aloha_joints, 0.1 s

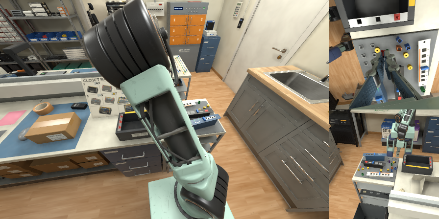R joints -49 30 -56 113 22 51 68, 467 -2 157, 1 -12 -99, 100 9 0, 4. Torso joints 399. Base. Camera -2 119 676, 67 -14 -72, -21 -98 0
[-0.856, 0.516, -0.972, 1.964, 0.386, 0.885, 1.191, 0.03, 0.399, 0.000, 0.000, 0.000]

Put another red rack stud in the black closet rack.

[-0.925, 0.499, -0.917, 1.965, 0.356, 0.860, 1.145, 0.00, 0.399, 0.000, 0.000, 0.000]
